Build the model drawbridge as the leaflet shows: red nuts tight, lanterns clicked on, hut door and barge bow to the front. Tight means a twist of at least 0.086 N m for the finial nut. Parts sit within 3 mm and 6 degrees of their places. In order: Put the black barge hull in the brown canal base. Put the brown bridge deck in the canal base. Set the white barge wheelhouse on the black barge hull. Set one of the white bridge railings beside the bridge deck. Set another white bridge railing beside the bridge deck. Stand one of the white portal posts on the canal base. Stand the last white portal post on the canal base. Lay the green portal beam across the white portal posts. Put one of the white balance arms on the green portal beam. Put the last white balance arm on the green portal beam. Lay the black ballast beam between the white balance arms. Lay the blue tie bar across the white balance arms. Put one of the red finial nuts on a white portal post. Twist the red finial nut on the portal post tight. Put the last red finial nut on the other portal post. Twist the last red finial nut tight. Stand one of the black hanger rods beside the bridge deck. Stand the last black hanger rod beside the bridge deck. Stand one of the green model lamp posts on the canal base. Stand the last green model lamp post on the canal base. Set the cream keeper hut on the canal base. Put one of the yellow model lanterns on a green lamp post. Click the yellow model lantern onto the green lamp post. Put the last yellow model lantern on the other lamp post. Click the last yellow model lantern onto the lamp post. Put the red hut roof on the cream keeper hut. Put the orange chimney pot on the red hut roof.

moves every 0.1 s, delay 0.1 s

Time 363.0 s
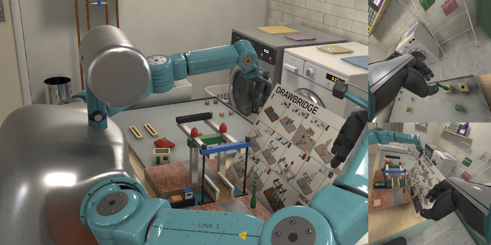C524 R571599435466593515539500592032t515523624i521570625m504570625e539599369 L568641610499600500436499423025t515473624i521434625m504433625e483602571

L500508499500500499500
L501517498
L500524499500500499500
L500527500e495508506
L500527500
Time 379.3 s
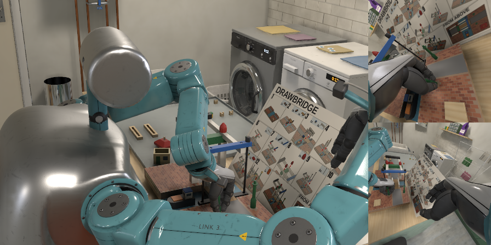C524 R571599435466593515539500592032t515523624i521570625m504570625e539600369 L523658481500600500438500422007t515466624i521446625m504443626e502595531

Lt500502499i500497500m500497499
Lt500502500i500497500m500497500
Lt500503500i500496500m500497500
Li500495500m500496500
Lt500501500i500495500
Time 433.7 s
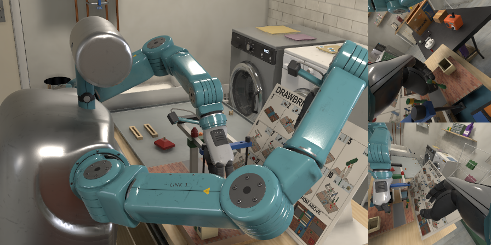C524 R560599463466593515539500592032t515523624i521570625m504570625e528600397 L521643481503600506463496593016t515470624i521441624m504437626e486588568

hold
L500497500499500500500i500499500
L501492501498500501500i500499500
L502488503497500502500
L502487503496500502500
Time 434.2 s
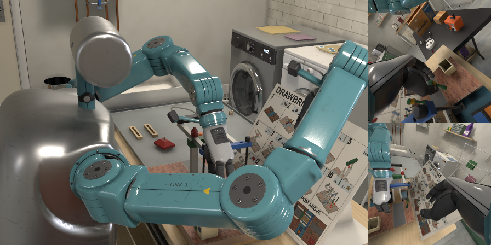C524 R560599463466593515539500592032t515523624i521570625m504570625e528600397 L521641481502600504463497593023t515472625i521435625m504434626e486588569

L502489502497500501500
hold
hold
hold
Lt500494500i500505500m500506500
hold
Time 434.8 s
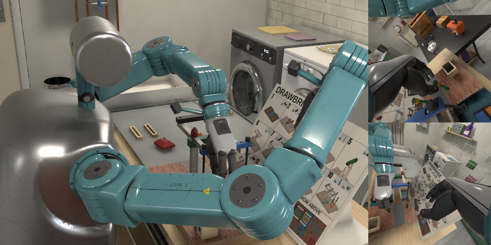C524 R560599463466593515539500592032t515523624i521570625m504570625e528600397 L522637482500600500463500593023t515472625i521435625m504434626e486589570

Lt500494500i500505500m500506500
Lt500494500i500505500m501506500
Lt500495500i500505500m500506500
Lt500494500i500506500m500506500
Lt500494500i500506500m500506500
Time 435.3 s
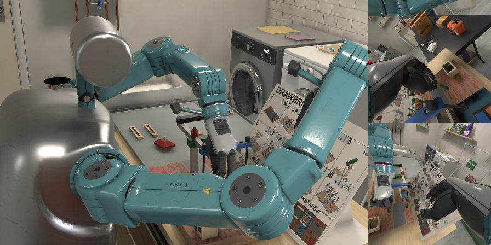C524 R560599463466593515539500592032t515523624i521570625m504570625e528600397 L522637482500600500464500593006t515464625i521442626m504444626e486589570

Lt500495500i500506500
L500501500t500495499i499504499m500503499
L500503499t501490497i499507497m500504498
L500505499t501493498i499505498m500502499
L500505500t501496499i500503499e499499501
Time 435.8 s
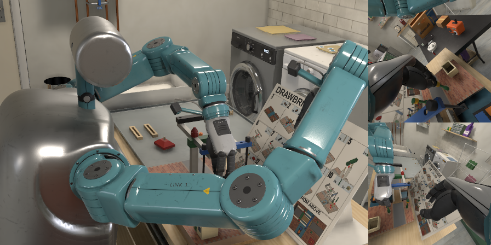C524 R560599464466593515539500592032t515523624i521570625m504570625e528600397 L522638482500600500463500593000t515458625i521448626m504450625e486589570

L500506500t501495498i500504499e500499499
L500509500t501493497i500505498m500502499
L500511501
L500513501i499505498
L500513501
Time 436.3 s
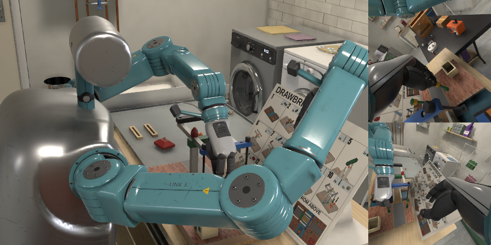C524 R560599463466593515539500592032t515523624i521570625m504570625e528600397 L522639481501600499463501593000t515458624i522448626m504452624e486589570

hold
L500511501
L500508502
L500504501
L500501501
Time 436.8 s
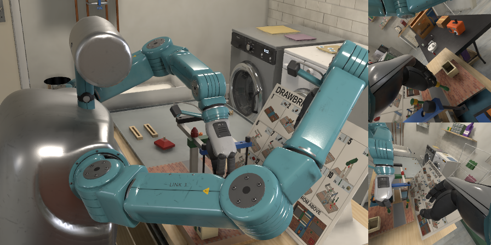C524 R560599463466593515539500592032t515523624i521570625m504570625e528600397 L522639481501600499463501593000t515458624i521448626m504452624e486589570

L499498501t501495498i499504498m501500500
L500496501t500503500i500497500m500493501
L500496501t500511500i500489500m500485502
Lt500514500i500487500m500488500
L500502500m500489500
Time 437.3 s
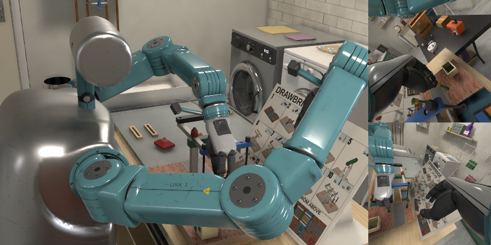C524 R560599463466593515539500592032t515523624i521570625m504570625e528600397 L522637482500600500463500593007t515463624i521442625m504441626e485589570

L500508500
L500512500m500497500
L500513500
L500510500e500500501
L500505500
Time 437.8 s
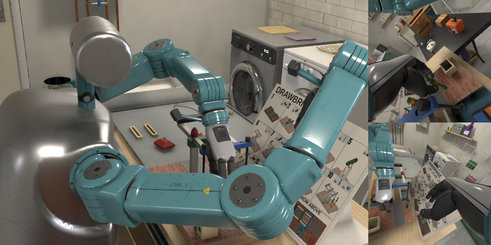C524 R560599464466593515539500592032t515523624i521570625m504570625e528600397 L522642482500600500463500593023t515472624i521435625m504434625e486591571

hold
hold
Lt500496500i500505500m500505500
hold
Lt500496500i500505500m500505500
Lt500497500i500505500m500505500
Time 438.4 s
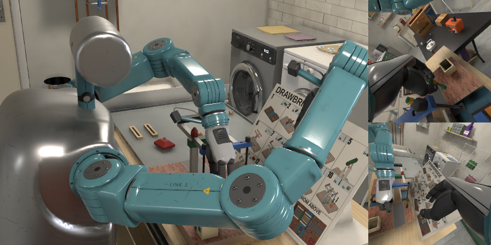C524 R560599463466593515539500592032t515523624i521570625m504570625e528600397 L522643482500600500464500593015t515469624i521439625m504439625e486590570

Lt500497500i500505500m500505500
Lt500497500i500506500m500505500
Lt500501500i500500499m500505500
Lt500496499i500503499m500501499
Lt501489497i500506497m500501498
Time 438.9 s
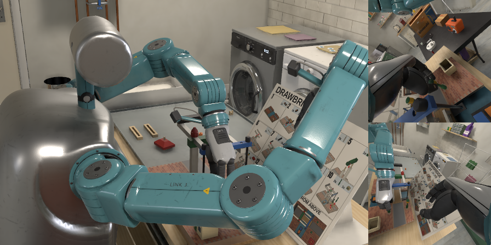C524 R560599463466593515539500592032t515523624i521570625m504570625e528600397 L522643482500600500463500593011t515469625i521443626m504444626e486590570

Lt501485495i499509497m500502498
L500499500t501489497i499507498
L500497500i499507498m501504499
L500496500t502490497i500508497
Lt502489497
